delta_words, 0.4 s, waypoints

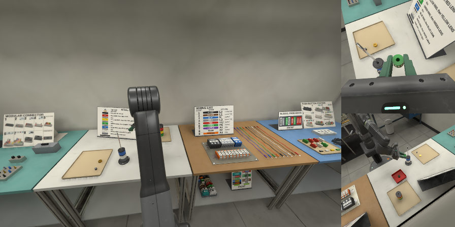R -297 478 726, -74 64 22, 28 0 96, 24. Camera 1528, 0 44 90, 100 0 0

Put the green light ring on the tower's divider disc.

R left 70 up 41 near 78 ccw 10 close 24
